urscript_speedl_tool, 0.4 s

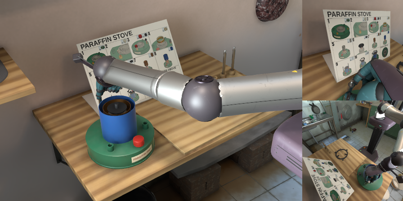R -203 687 1071, -39 91 16, 33 -3 94, 0, tips 15 37 124, 16 59 125, 7 46 63, -10 43 56, -22 42 50. Base. Camera 868, -2 56 83, 100 4 0

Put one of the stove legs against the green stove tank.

speedl(in_tool([-0.011, 0.000, 0.021, 0.00, 0.00, 0.00]), a=5)
rq_move(255)
set_thumb([0.000, 0.000, 0.000])
set_index([0.000, 0.000, 0.000])
set_middle([0.000, 0.000, 0.000])
set_ring([0.000, 0.000, 0.000])
set_little([0.000, 0.000, 0.000])
set_base([0.000, 0.000, 0.000])
